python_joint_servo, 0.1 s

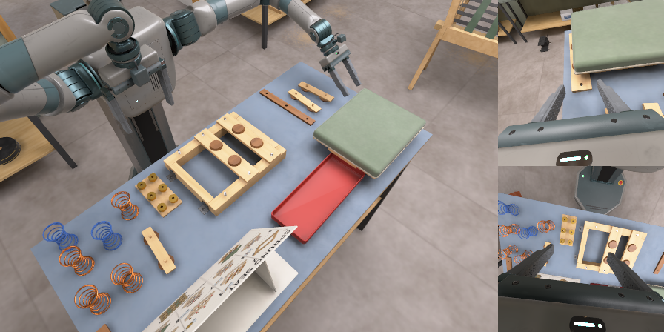R joints 137 37 -94 114 -46 97 -102, 415 -151 1192, 0 0 -100, 0 100 0, 128. L joints 109 89 -116 104 72 -37 22, 638 611 918, 75 -2 -66, -3 -100 0, 76. Torso joints 612. Base. Camera 1018 -389 1771, -41 41 -82, 73 68 -2
right.servo_j([2.386, 0.646, -1.645, 1.984, -0.807, 1.691, -1.780])
right.gripper.move(0.128)
left.servo_j([1.911, 1.556, -2.017, 1.810, 1.260, -0.643, 0.385])
left.gripper.move(0.076)
torso.move(0.612)
base.move(0.000, 0.000, 0.000)

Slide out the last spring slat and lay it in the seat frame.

left.servo_j([1.864, 1.500, -2.041, 1.753, 1.251, -0.582, 0.408])
